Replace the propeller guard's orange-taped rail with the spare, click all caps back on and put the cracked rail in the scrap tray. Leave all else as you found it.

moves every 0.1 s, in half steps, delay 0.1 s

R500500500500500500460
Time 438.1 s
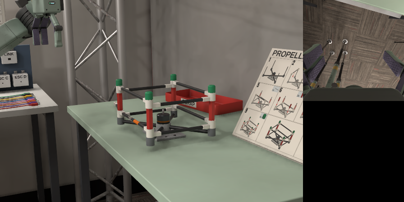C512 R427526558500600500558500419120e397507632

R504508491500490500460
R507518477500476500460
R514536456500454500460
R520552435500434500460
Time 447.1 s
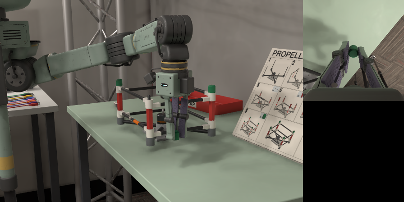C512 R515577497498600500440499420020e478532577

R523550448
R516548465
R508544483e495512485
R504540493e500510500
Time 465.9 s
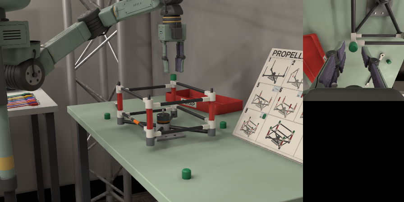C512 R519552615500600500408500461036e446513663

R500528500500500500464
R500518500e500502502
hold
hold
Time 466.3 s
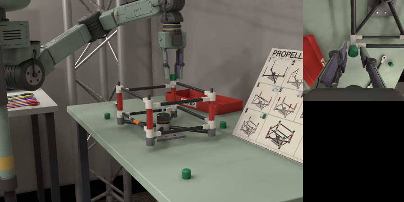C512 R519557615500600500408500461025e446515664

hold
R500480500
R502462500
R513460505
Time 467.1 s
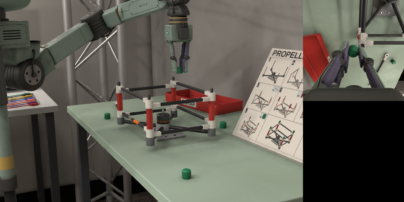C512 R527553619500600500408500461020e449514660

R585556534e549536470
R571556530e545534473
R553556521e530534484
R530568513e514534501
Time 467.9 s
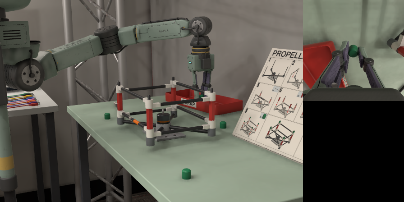C512 R545581626500600500408500461020e460528656

R500566500
R500542500
R500528500
R500516500
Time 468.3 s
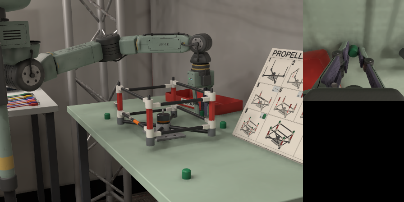C512 R545594626500600500408500461020e460536658

hold
hold
R500502500500500500511
hold
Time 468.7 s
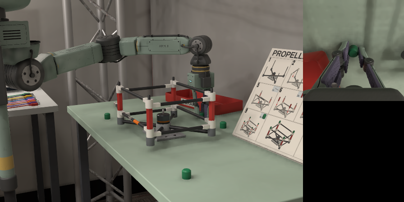C512 R545595626500600500408500461020e460537658

hold
hold
R500488500
R500466500
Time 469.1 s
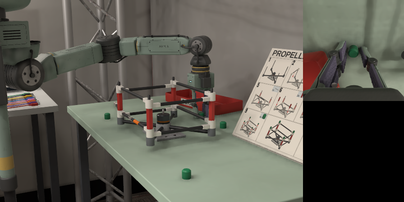C512 R545595626500600500408500461031e460537659

R498438498e500466492
R496412491e499448485
R493398476500500500493
R486398458
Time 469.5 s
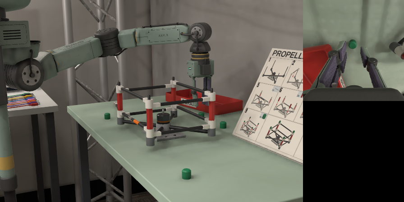C512 R544581625501600500408501461031e460530657

R481406437500500502500
R476422421e507456467
R474434413e508458465
R471440408e508462465
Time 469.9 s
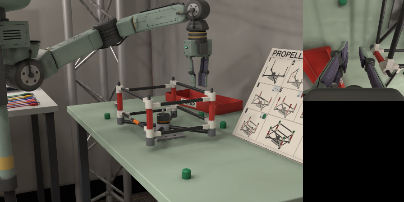C512 R540563611500600500408500461024e461521652

R470446410e510468463
R473450415e510472461
R477462426e509478465
R482484441
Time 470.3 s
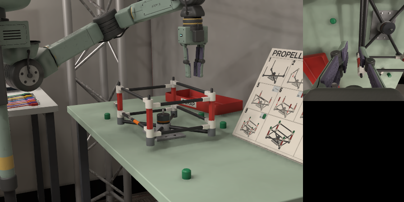C512 R534551593500600500408500461024e463514644

R488504459
R494522478
R497524493
hold
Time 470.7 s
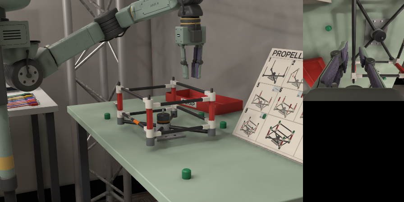C512 R532553586500600500408500461024e464513641

hold
R500500500
hold
hold
R500516500
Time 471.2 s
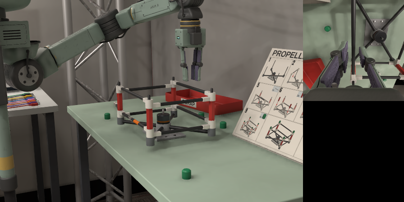C512 R532554586500600500408500461024e464514641

R500532502
R502538502
R502530502500500500476e498506508
R500518500e500500502
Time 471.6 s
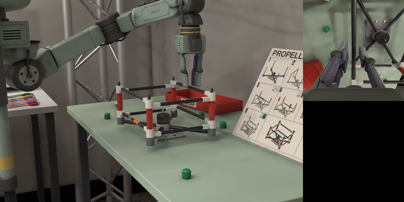C512 R532560586500600500408500461024e465517643

R500508500
R500502500
hold
hold
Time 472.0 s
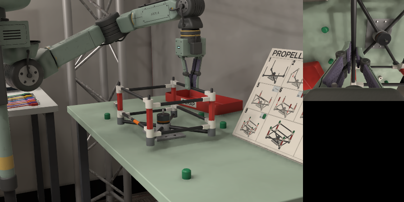C512 R532561586500600500408500461009e465517643

hold
R500478500
R500456500
R502442502
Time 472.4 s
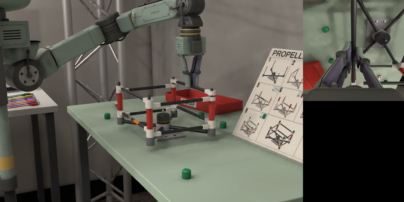C512 R532559586500600500408500461009e464516643

R504448509
R511480525
R518516541e493504515
R525548563
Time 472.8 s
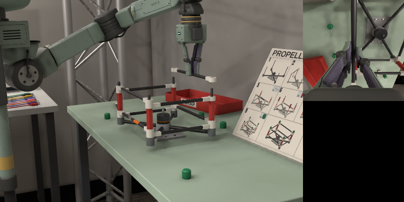C512 R534551589500600500408500461009e464513641

R530562572
R529566567
R522564552
R512572529e497530522
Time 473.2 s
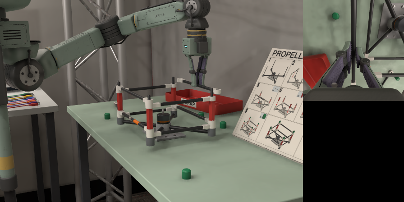C512 R539563602499600499408499461009e463519647

R505588513e500536520
R502600502e502542519
R500602500e503546517
R500586500e501542515
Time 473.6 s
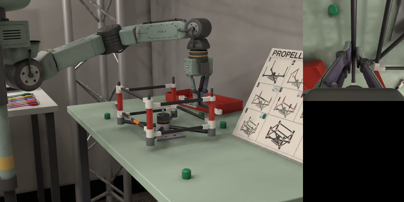C512 R540582605499600500408499461009e463527651

R500562500e502530509
R500542500
R498530500
hold
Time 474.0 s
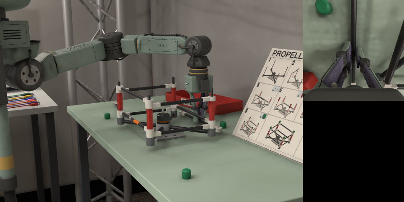C512 R541595605500600500408500461009e464534653

R500504500
hold
R500502500
hold
hold
R500502502
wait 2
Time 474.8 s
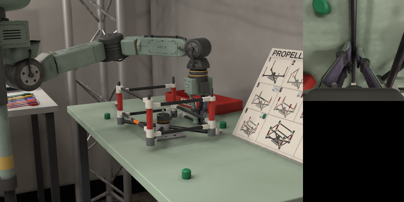C512 R540596605500600500408500461009e464535654

hold
R500504500500500500512
hold
hold
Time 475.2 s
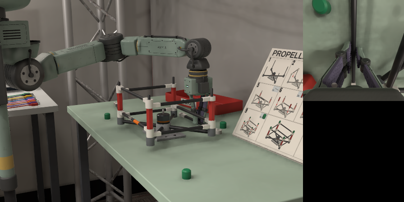C512 R540596605500600500408500461012e464535654

hold
R502500500
R502484500
R498462500
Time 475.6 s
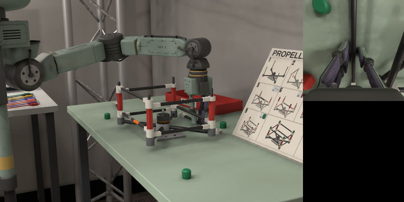C512 R540595605500600500408500461021e464535654

R491432494e493462496
R483412486500500500503e489448494
R465408474
R447418462
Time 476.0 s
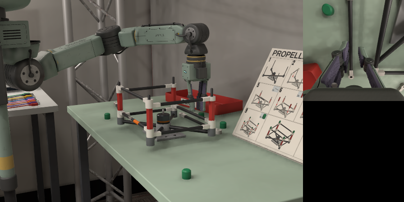C512 R538581603500600500408500461023e463528653

R433436451
R424450445e478462506
R419460440e478464506
R417464439e481468502
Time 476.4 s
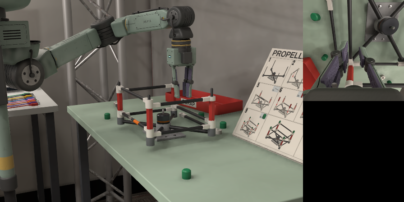C512 R524568593501600500408501461024e458520654

R415464439e484470499
R417466439e497488497
R417464437e506500493
R417466437
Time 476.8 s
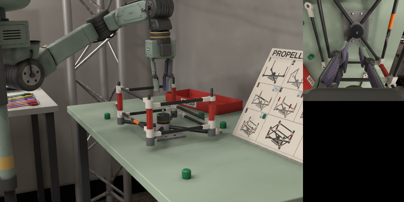C512 R506561581501600500408501461024e455514654

R424468445
R429470448
R442476457e510492484
R458484468e517510487
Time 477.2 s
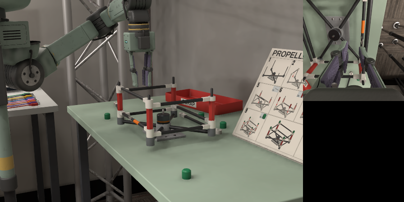C512 R491554570501600500408501461024e456512652

R475498482e516516493
R488510491e509512498
Re504506499
hold
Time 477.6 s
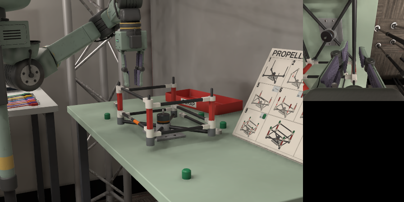C512 R486554566500600500408500461024e458513650

R500500500
hold
R500504500
R500516500
R500530500
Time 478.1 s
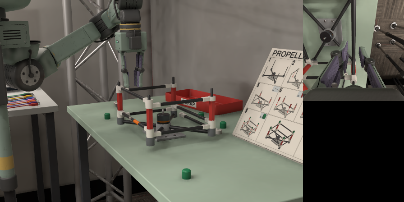C512 R486555566500600500408500461024e458514650

R500534500
R500530500500500500476
R500518500
R500508500
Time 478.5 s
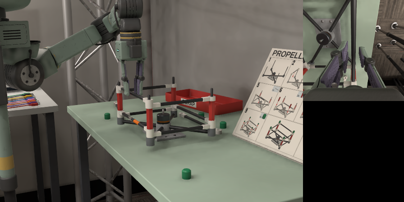C512 R486561566500600500408500461024e459517651

hold
hold
hold
hold
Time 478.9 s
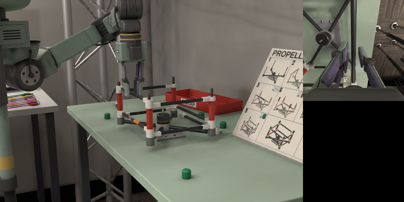C512 R486562566500600500408500461019e460517651

hold
hold
hold
hold
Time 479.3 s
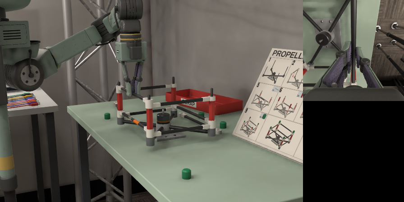C512 R486562566500600500408500461009e460517651

hold
R500498500
hold
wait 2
R500478500
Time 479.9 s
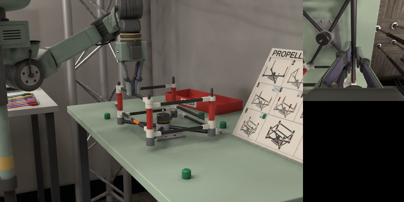C512 R486561566500600500408500461008e460517651

R500458500
R498446498e492470490
R493450496
R479476491
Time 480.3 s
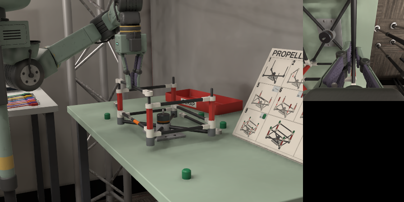C512 R486554566500600500408500461008e459514650

R466512485
R452542477
R446556474
R453564480e506512501
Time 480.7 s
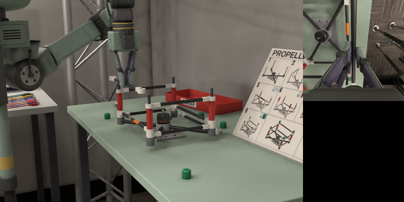C512 R480555563500600500408500461008e459513649

R470568487e505514503
R485584493e511528506
R495598497e515540507
R500604500e515544507
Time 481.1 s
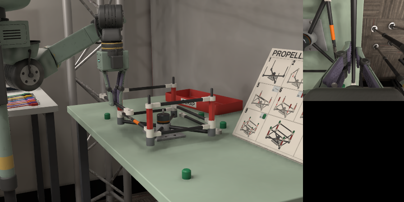C512 R473570560500600500408500461008e460516649

R500598500e513538505
R500580500
R500558500
R500538502
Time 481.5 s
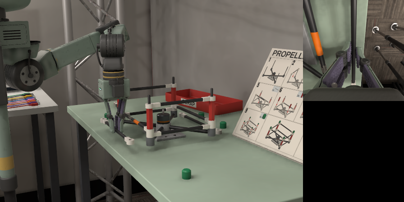C512 R473590560499600500408500461008e464524650

R500526500
R500514500
hold
hold
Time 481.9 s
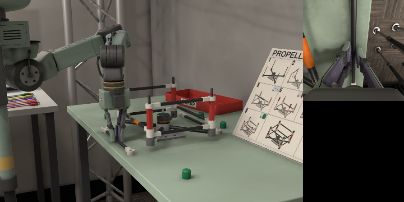C512 R473596560500600500408500461008e465527650

R500500500500500500512
hold
hold
hold
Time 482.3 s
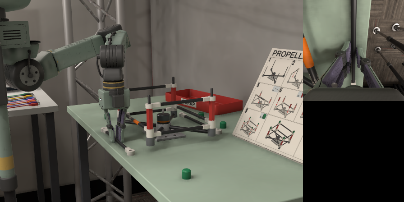C512 R472596560500600500408500461014e465527650

hold
hold
R502492502
R502474502
R502446502500502500500
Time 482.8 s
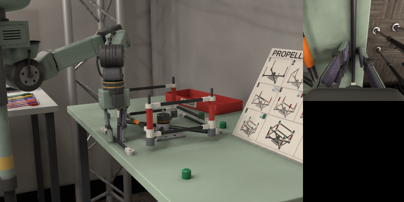C512 R472595560500600500408500461021e464527650

R503418505500506500500e483462504
R510406519500518500503
R519406535500534500500
R529420553500554500500
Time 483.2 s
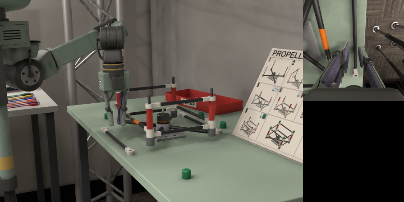C512 R473580562500600500406500467021e461521651

R538434572502572500500
R544452583502582500500e463514547
R546460590502586500500e455504548
R548462592502590500500e450490544
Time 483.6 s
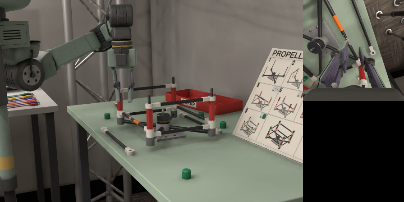C512 R480566575500600499401500512024e455525660

R548464590500590500500e447480538
R547464586502586500500e457484530
R541468578502578498500e462486523
R535474567500568498500e474496517
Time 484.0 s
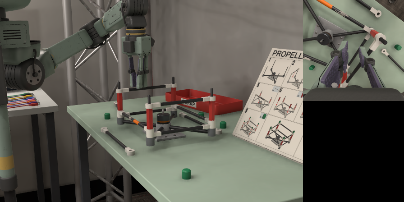C512 R490558593500600499426500567024e445522668

R528484553500552500500e475486511
R519496537502538500500e480484506
R510512519502520498500e487492505
R505518505500508498500
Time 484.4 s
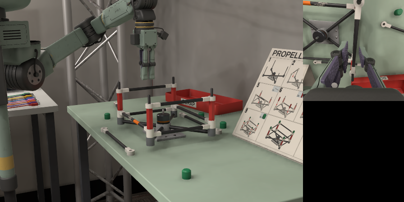C512 R496555605499600500458500591024e440520671

R502512502
hold
hold
hold
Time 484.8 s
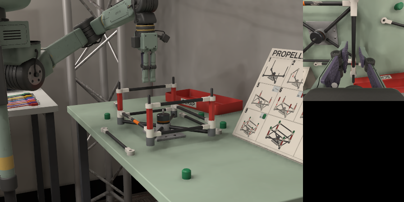C512 R497557606500600500461500592024e439521671

R500516500
R500532500
R500538500
R500528500500500500476
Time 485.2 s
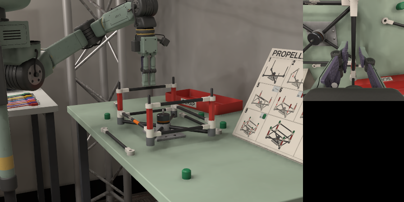C512 R497561606500600500461500592024e440523672

R500518500
R500508500
hold
hold
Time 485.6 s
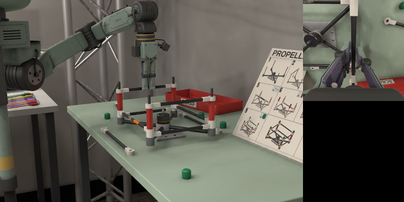C512 R497564606500600500461500592010e440525673

hold
hold
hold
R500478500e497482495
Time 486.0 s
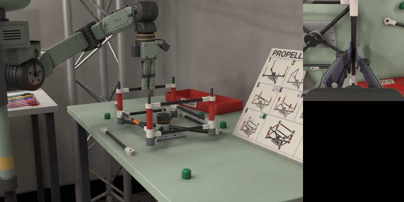C512 R497564606500600500461500592009e440525673

R500454500e498472491
R500436500e499466487
R500440502e499470487
R495462513
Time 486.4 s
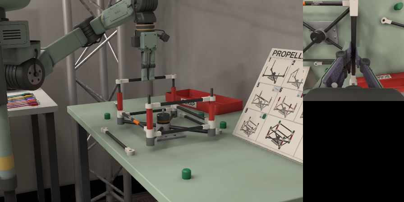C512 R497555606500600500461500592009e439520671

R488492528
R480526547
R476550556e447520538
R477564550e440508534
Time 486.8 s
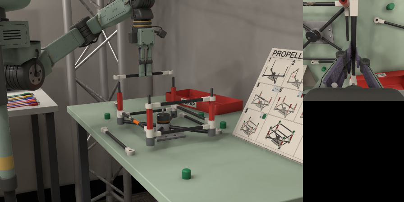C512 R494555613500600500461500592009e435521674

R484568537e453512527
R491584521e477532522
R498598508e492546519
R500608500e501554515
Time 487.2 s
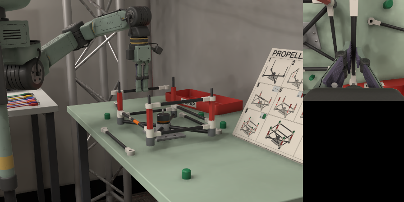C512 R491571619500600500461500592009e426525680

R500606500e501554513
R498586500e498538510
R498562500
R500542500
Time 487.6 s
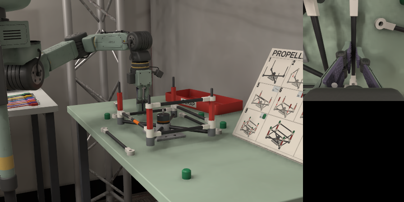C512 R491591619500600500461500592009e426535682

R500530500
R500516500
hold
hold
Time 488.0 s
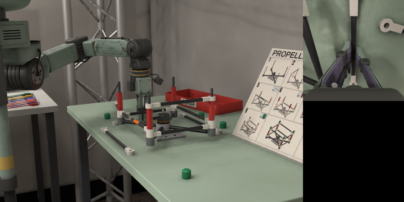C512 R491596619500600500461500592009e427538683

R500500500500500500512
hold
hold
hold
